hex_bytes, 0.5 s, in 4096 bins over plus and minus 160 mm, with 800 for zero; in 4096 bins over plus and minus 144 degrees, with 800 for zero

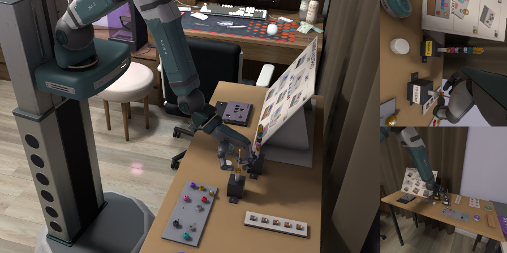R 142 744 825, 11 71 -70, 99 0 16, 11, tips 18 28 106, 17 65 108, 6 44 73. Camera 828, 1 58 81, 100 -1 0

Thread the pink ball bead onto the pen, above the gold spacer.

84E7EF7367F68007F6E2C8008008008008008008007FD813
